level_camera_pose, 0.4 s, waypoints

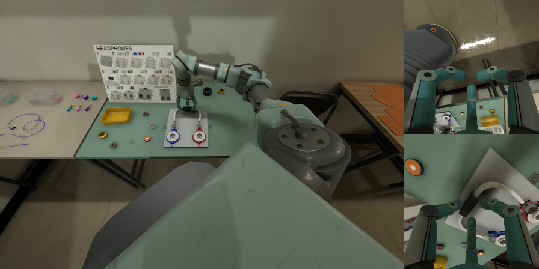R -79 525 544, 1 100 0, 5 0 -100, 39, tips 0 -28 147, 24 14 146, -24 14 146. L -468 385 -97, 0 100 0, -96 0 -28, 22, tips 0 19 133, 17 -10 132, -17 -9 133. Base. Head -41 55. Camera 584, 0 82 57, 100 0 0
R480631386501600500505500400039t500500500i500500500m500500500 L383596226500600500404500472022t500500500i500500500m500500500 B500500500 E500500

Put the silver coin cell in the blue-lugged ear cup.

R480620386501600499505499400039 L383596226500600500404500473022t500499500 E501500
